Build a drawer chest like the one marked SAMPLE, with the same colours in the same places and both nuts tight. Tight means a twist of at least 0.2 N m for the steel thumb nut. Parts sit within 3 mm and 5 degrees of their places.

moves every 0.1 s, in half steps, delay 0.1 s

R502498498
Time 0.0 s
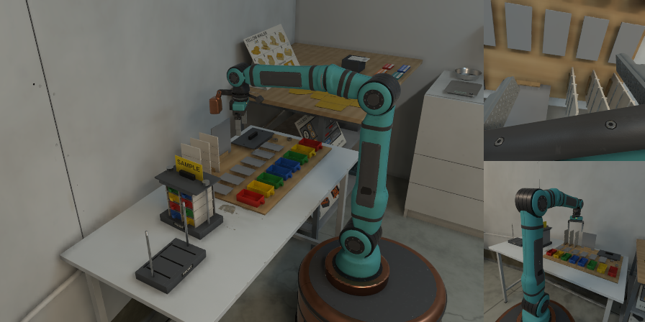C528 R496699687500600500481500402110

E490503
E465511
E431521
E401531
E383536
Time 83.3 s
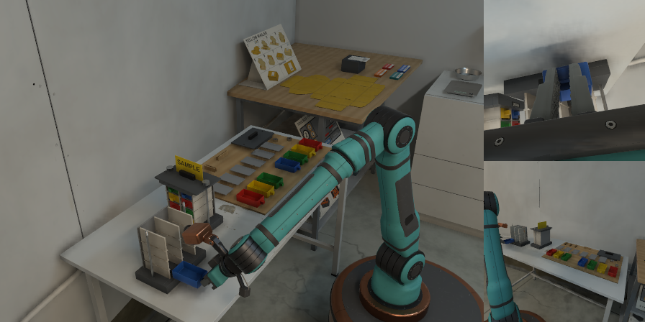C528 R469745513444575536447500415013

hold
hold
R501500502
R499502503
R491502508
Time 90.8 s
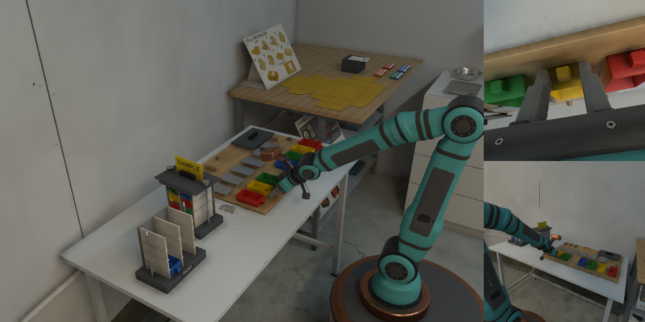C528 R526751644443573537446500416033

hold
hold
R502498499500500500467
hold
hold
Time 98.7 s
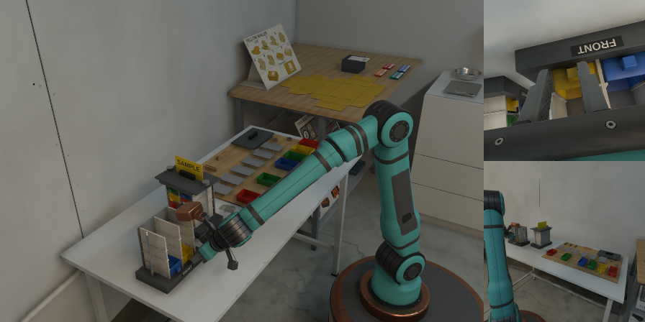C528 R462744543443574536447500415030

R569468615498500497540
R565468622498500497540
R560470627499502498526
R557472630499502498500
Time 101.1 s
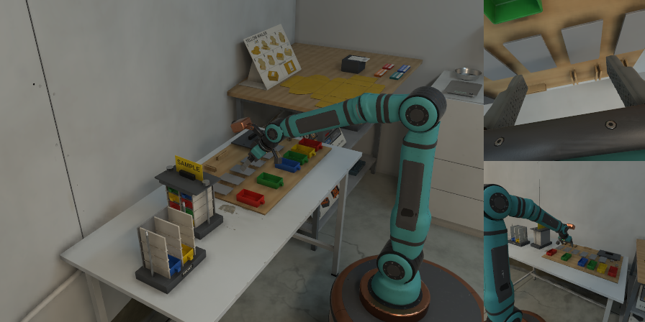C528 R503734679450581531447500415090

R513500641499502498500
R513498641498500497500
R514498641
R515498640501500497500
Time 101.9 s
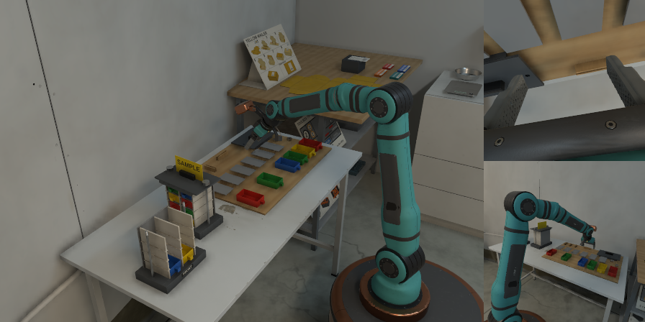C528 R507734727453583530446500416090

R515496638499500498500
R516496637501500497500
R516498637501502497500
R514500631501502497500
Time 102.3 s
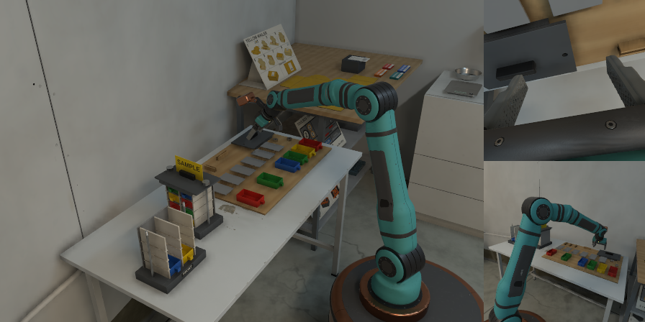C528 R510734751454584528446499416090

R511506609
R508512583
R503522548500500500500
R499526524
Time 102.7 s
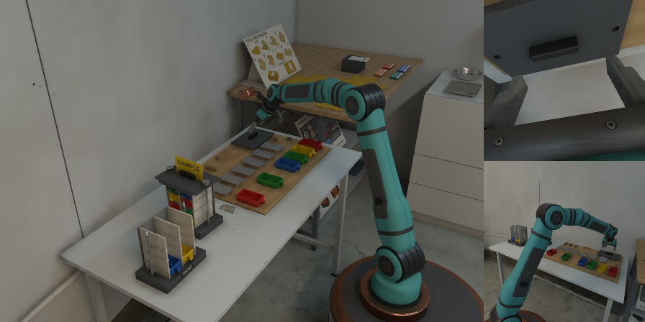C528 R511736770455585528446499416090

R497522507
R498510501
hold
hold
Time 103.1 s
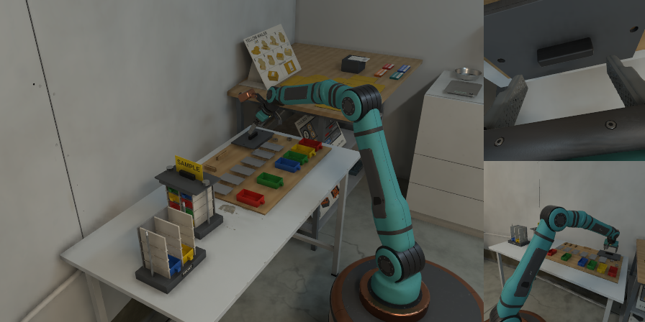C528 R511739772455585528446499416090

hold
R501496497
R500496496
R500494493
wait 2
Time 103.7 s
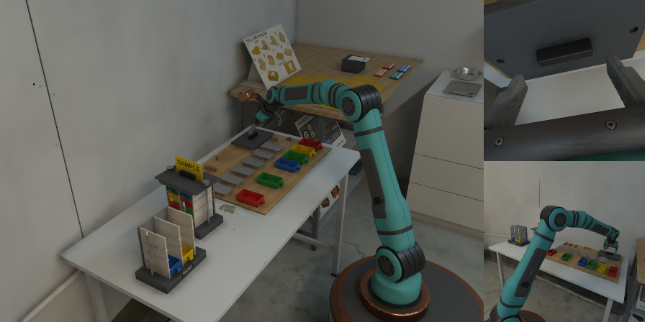C528 R511739771455585528446499416090

R501496497
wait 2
R499506498
R496516500
R492532503502500499500
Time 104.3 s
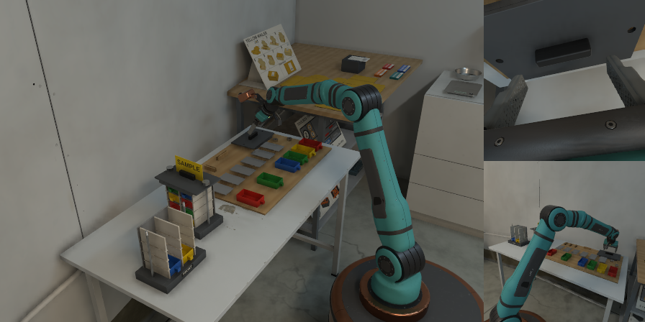C528 R510740771455585528446499416090

R489540505
R489540505
R492532503
R497516502
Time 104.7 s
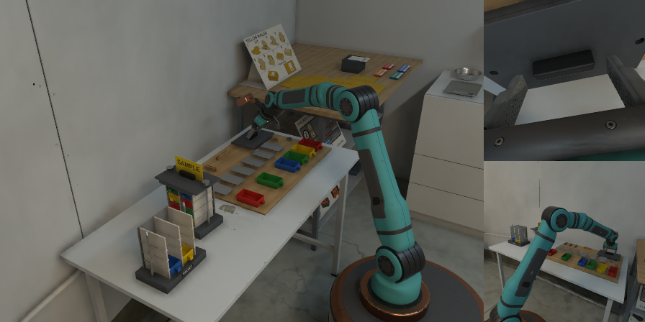C528 R508747772456585529446500416090

hold
hold
R501496497500500500471
hold
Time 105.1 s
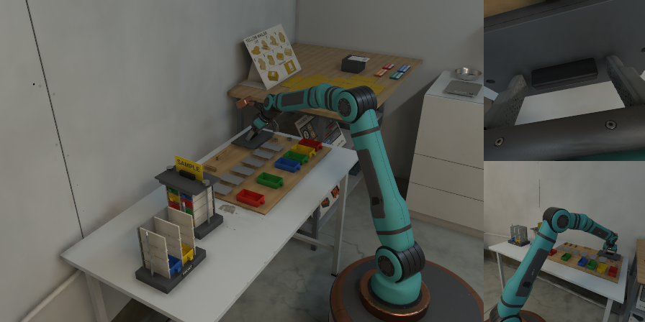C528 R508749773455585529446500416090

hold
hold
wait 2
R503480498
R506460494
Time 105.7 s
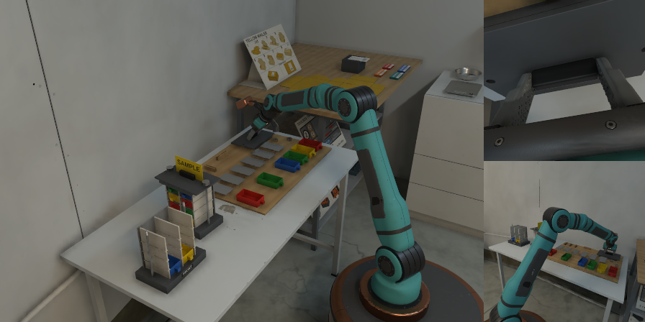C528 R508749772456585529446500416070

R511424476
R517400456
R518386429
R514390410
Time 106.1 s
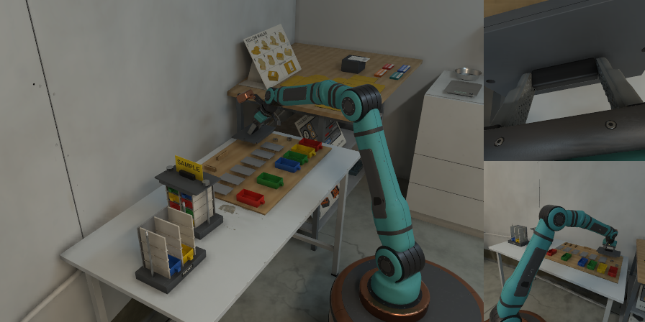C528 R510735767456585529446500416070

R504398395
R494408387
R486418383
R479422380
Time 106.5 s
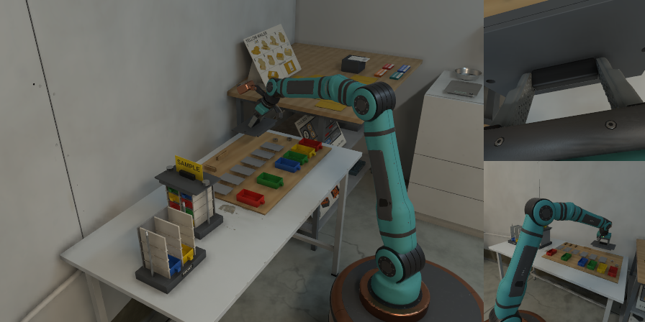C528 R509719748456585529446501416070

R473428377
R467432376
R463438374
R462440375
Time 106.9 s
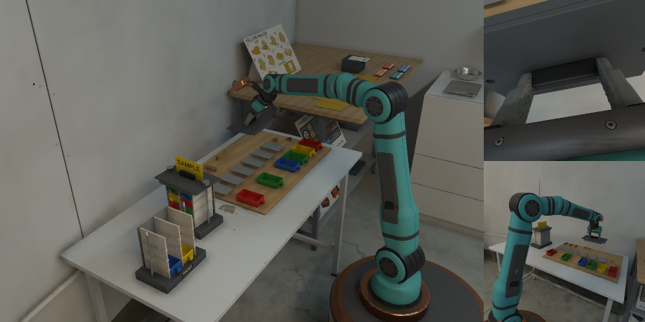C528 R504708727456585529446501416070

R459442374
R458446372
R455448372
R455450372
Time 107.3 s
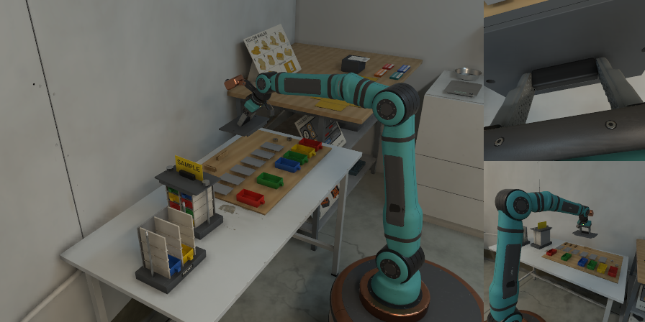C528 R496699706456585529446501416070

R452452371
R452454371
R452456371498498501500
R452458371
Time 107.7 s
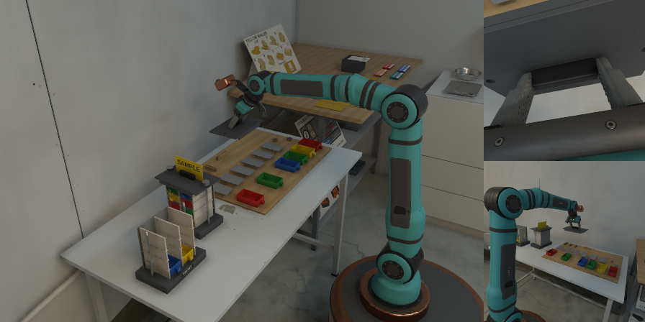C528 R488692684456585529446501416070

R451460370
R451462368
R451464368501498502500
R450466370
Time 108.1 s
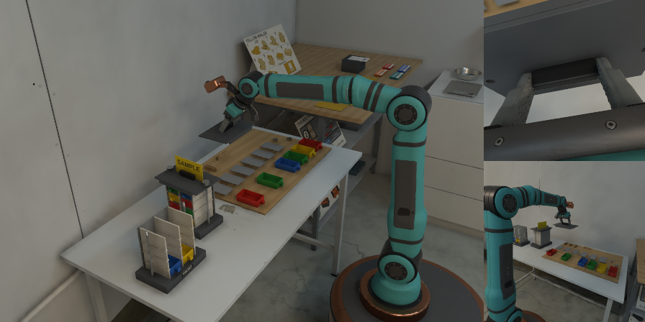C528 R479686662456585529446500416070

R452468369
R451470367
R451472367
R451474367
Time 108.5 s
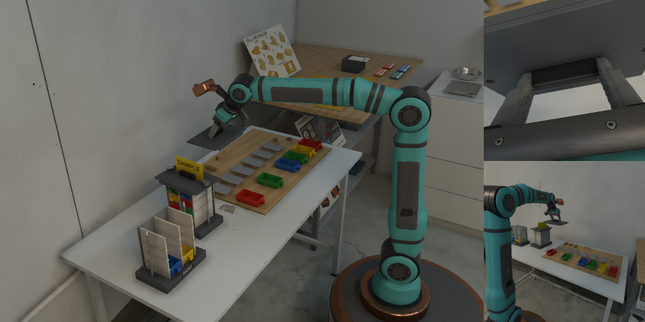C528 R471682639455585529447501415070

R451476367
R453480366
R453482366
R453486366
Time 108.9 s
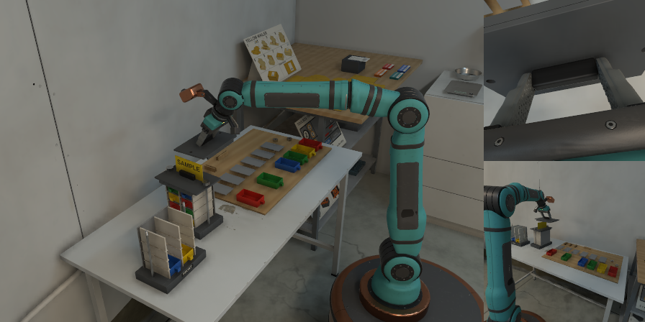C528 R462679617455585529447501415070

R453488366
R455490365
R456494367
R456496367
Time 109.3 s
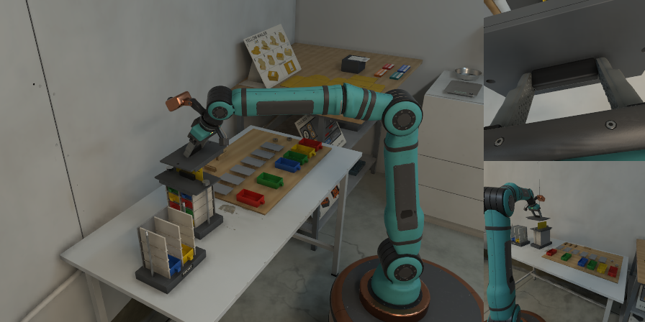C528 R454677593455585529447501415070

R456502367
R456508367
R459514368
R460522369
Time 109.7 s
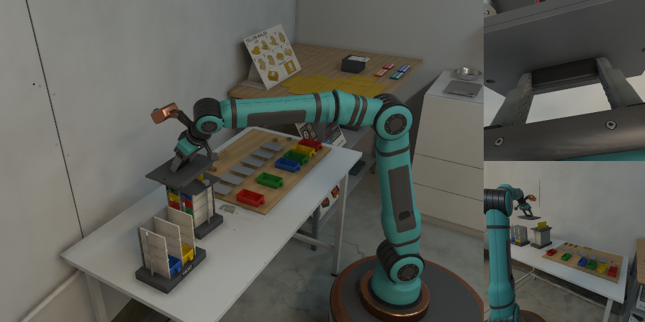C528 R446679570455585529447501415070

R462534373
R463548379
R468568397
R476580418
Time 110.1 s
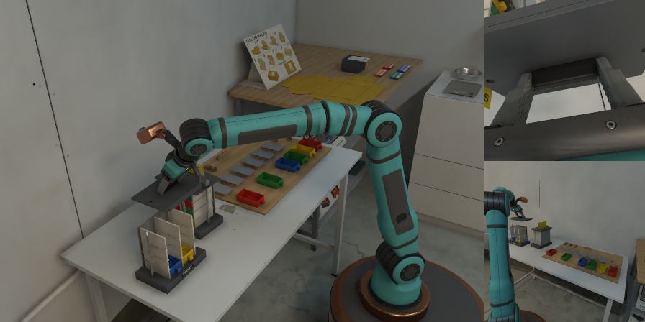C528 R439687549455585529447501415070

R487576449
R495558473
R500532493
hold
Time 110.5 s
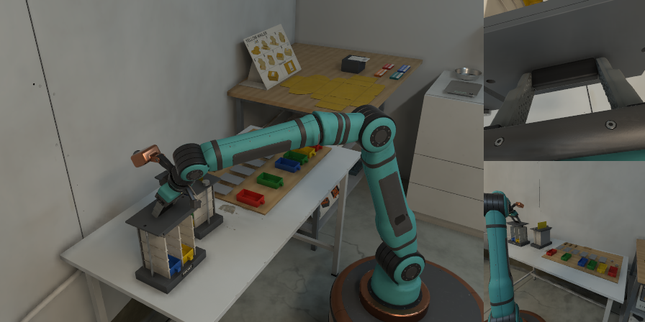C528 R437699542455585529447501415070

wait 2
R503496501
hold
R504496502
R505496504
R504496507
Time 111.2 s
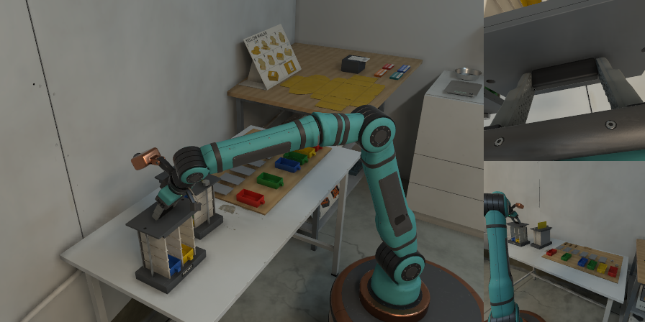C528 R437700542455585529447501415070

hold
hold
hold
R504496500498500501500
R504498500
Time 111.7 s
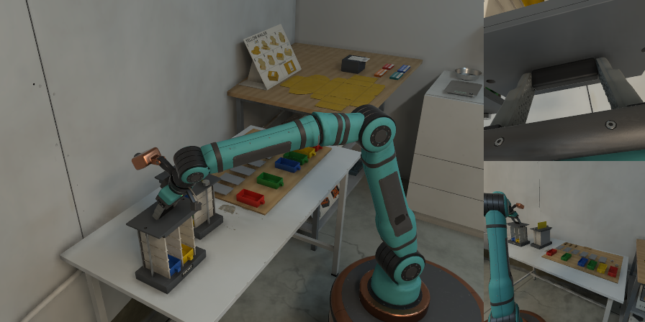C528 R437700543455585529447500415070

R504502500
R506506501
R504508502
R503508501
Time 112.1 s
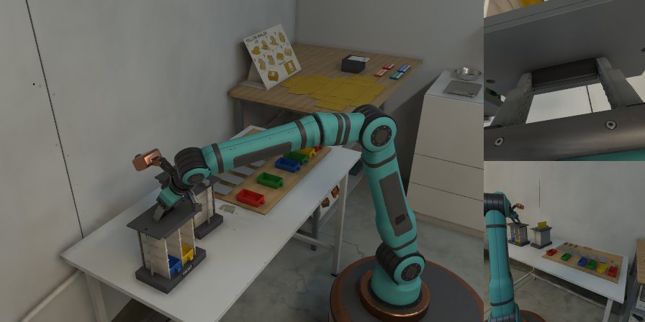C528 R438702543455585528447500415070

R503504501
hold
hold
hold
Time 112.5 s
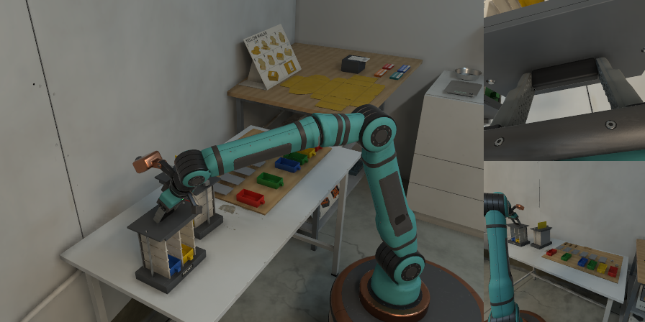C528 R438703542455585528447500415070

R501502502
R501510502
R501518502
R504518502
hold
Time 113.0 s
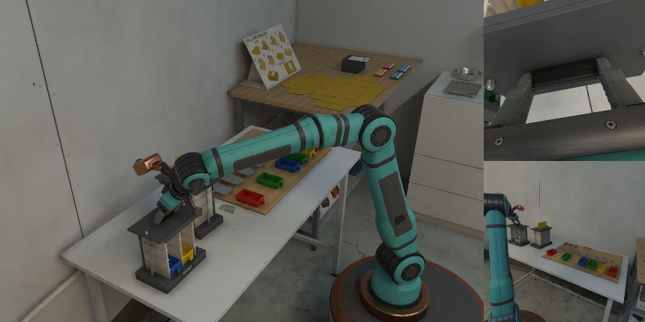C528 R438706543455585528447500415070

hold
hold
R501500502498500501514
hold
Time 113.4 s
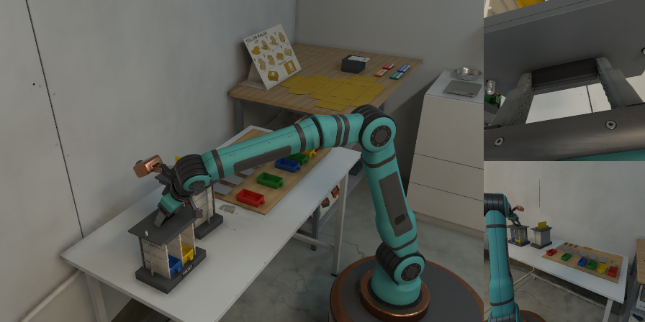C528 R438706543455585528447500415071

hold
hold
R503494501
R503480501
R504464502
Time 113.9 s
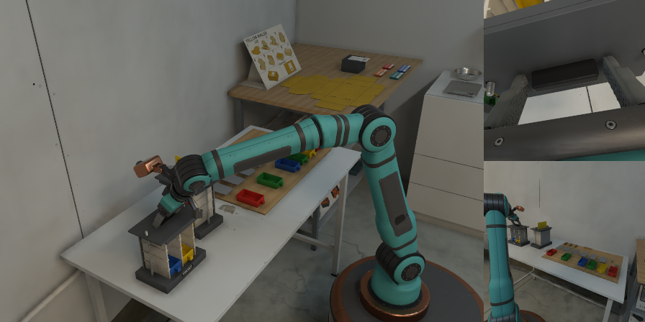C528 R438707543455585528447500415084

R514446515
R528440530
R551450555
R572470578500500500484
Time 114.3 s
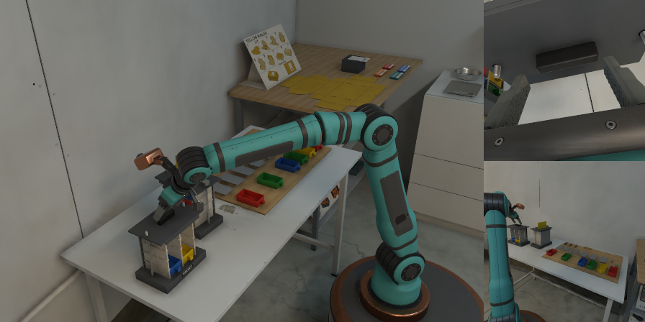C528 R440698545455585528447500415084

R588494596
R594510602501500502500
R595524603502500503500
R595530603
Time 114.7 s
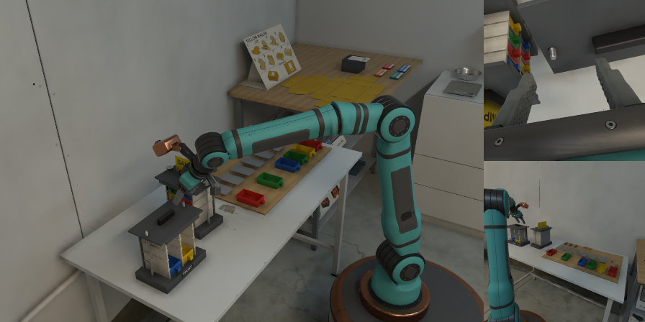C528 R454698561454584528447499415068

R596534601503500505500
R594536602505502504500
R594538602505502504500
R591540601505502504500
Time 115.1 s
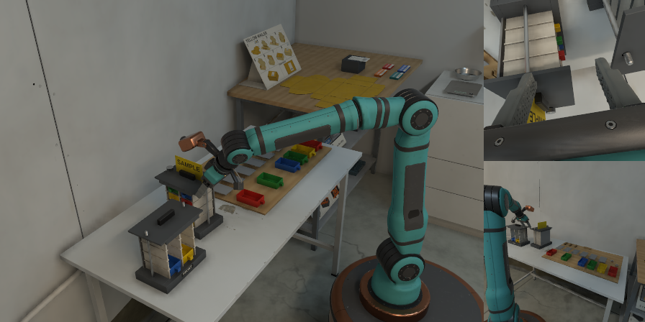C528 R470704578452583529447499415068

R589544605503500505500
R583544606503500505500
R573546612503500505500
R558546619503502505500
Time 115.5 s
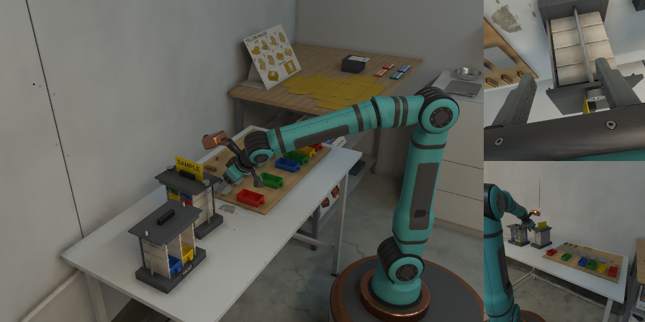C528 R485712597449581531447499415068

R539546627505502504500
R522544630505502504500
R506544633506500506500
R493546632
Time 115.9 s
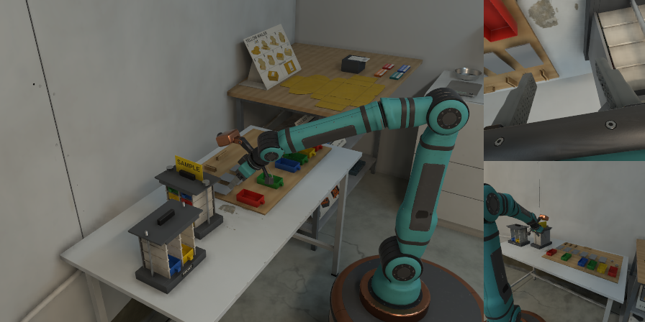C528 R491720618447579533447499415068

R482554629506500506500
R474564620506502506500
R469582602
R468592581503500505500
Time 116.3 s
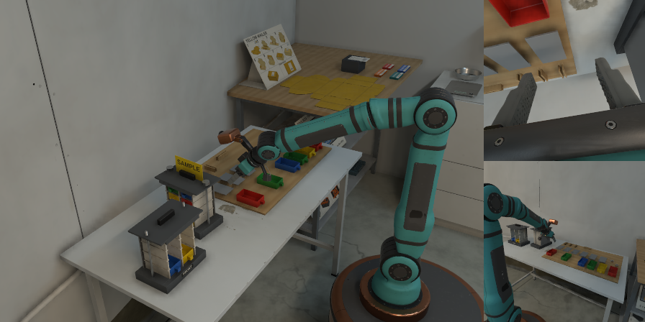C528 R488730640445576535447500415068

R474584552502500503500
R480564529
R490534511
hold
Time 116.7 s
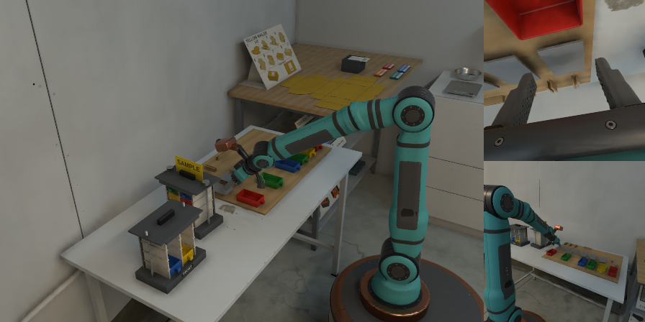C528 R483744649444575535447500415068

hold
hold
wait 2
R501498497
hold
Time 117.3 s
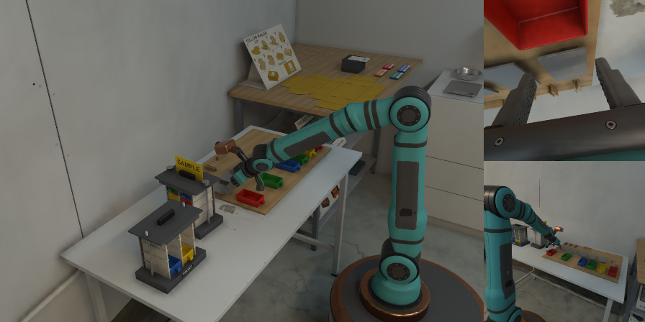C528 R483745649444575535447500415068

hold
hold
R497510502
R492524505501502502500
R488538507
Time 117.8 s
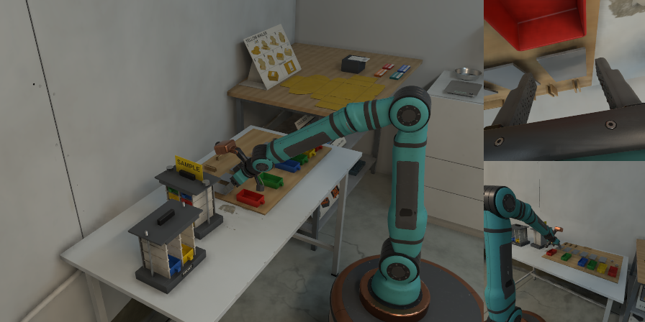C528 R483746649444575536447500415068

R488538508
R494526506
R498510504
hold
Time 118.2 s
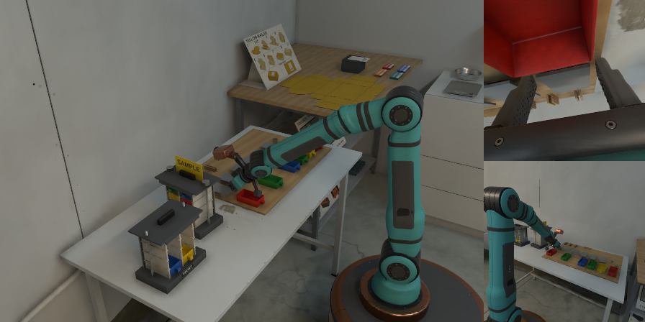C528 R481752650443574536446500416068

hold
R502498499500500500481
hold
hold
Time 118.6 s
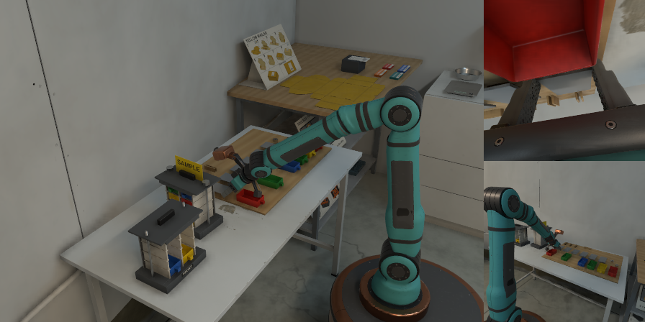C528 R481753650443574536446500416058

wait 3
R502482496
R505466490
R517448468
R531442442
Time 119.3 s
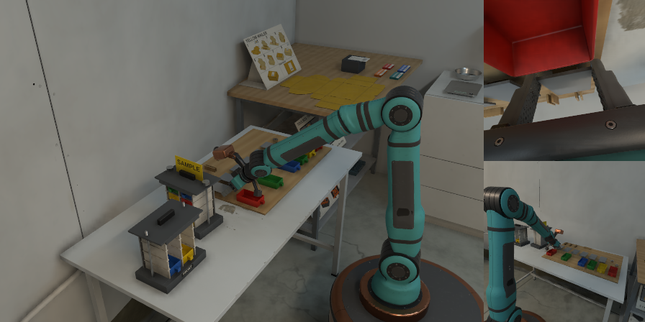C528 R481750650444574536446500416058

R547448410
R557460389
R562472379
R564482375
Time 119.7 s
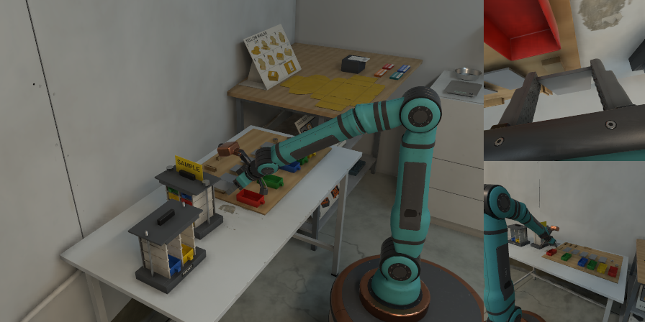C528 R489742635443574537446500416058

R565488372
R564490370
R564492370499502498500
R564492370
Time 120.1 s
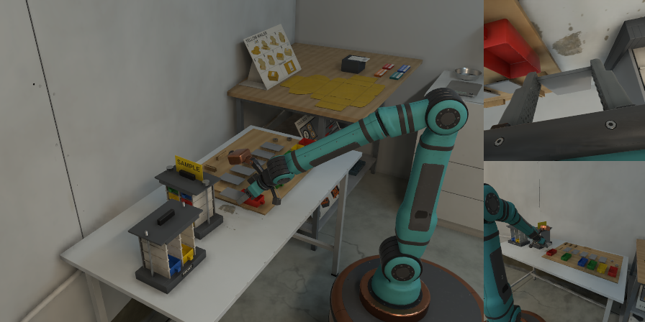C528 R500739613443574537446500416058

R559490368
R556488367497502499500
R542484364
R526484362
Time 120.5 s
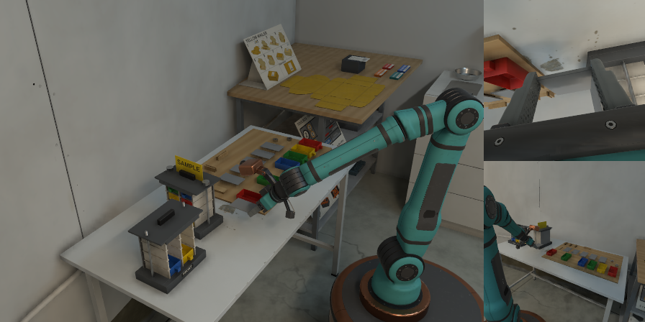C528 R510737590444574538444500417058

R500484362499502498500
R477486363
R453490367
R437496371
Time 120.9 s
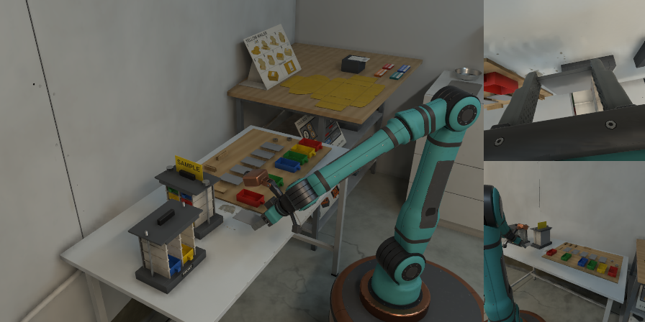C528 R509735567445574539443500418058

R428498375500502500500
R424502377
R422504379498502501500
R421506382
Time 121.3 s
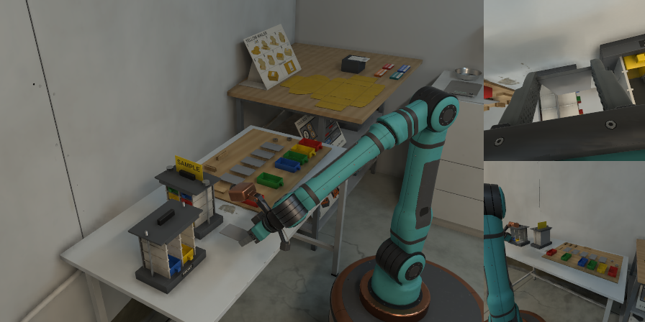C528 R497735546446574539442501418058

R419506386498502501500
R417506387
R415506389500502500500
R415506396
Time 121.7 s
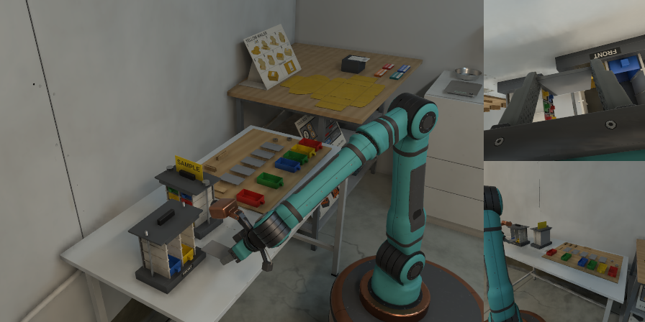C528 R483736526446574540441500419058

R424504420
R435502449
R447498482498500501500
R456498505
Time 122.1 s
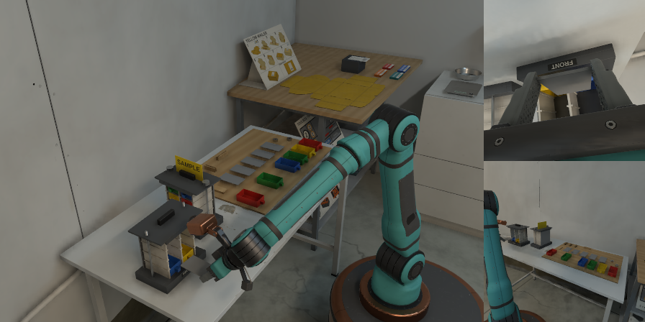C528 R470737512446574540441501420058

R472498513
hold
hold
hold
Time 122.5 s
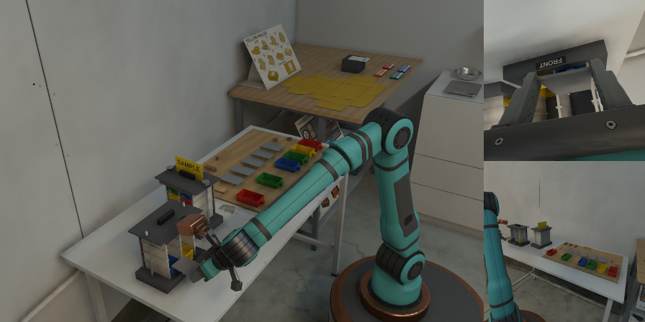C528 R465738514446574540440500420058

hold
hold
R504496502
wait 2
R502496503
hold
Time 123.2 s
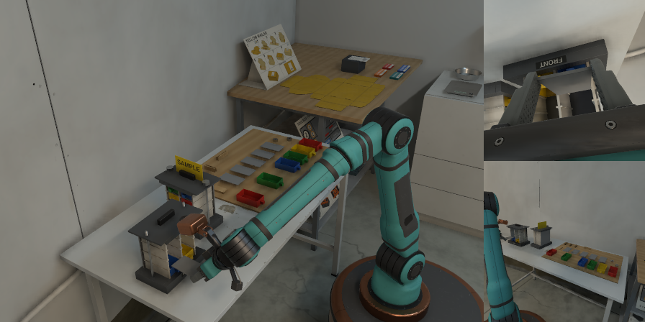C528 R465738514446574540441500420058

hold
R495496506
R490494510
R489494508
R491496504
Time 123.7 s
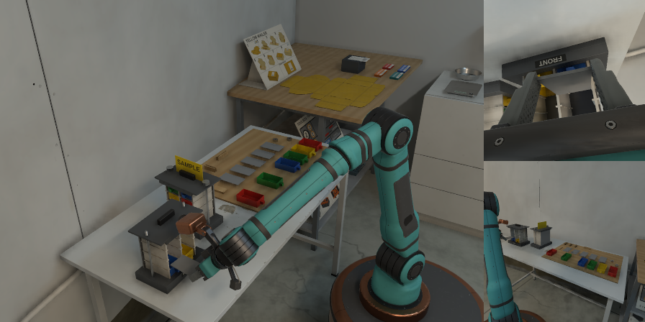C528 R464737515446574540441500420058

R490496503
R489496506
R492496506
hold
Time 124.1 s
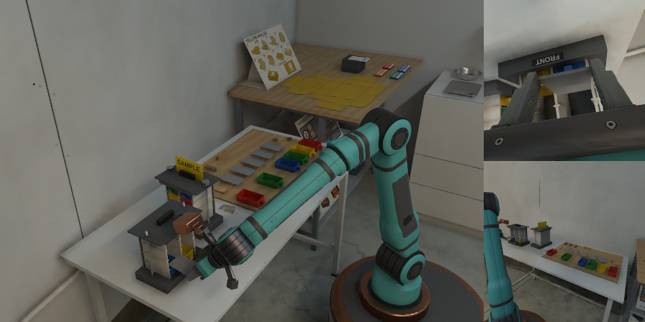C528 R462737516447574540440500420058

hold
hold
R496496511501494502500
R491498522501488502500
R478500534501486502500
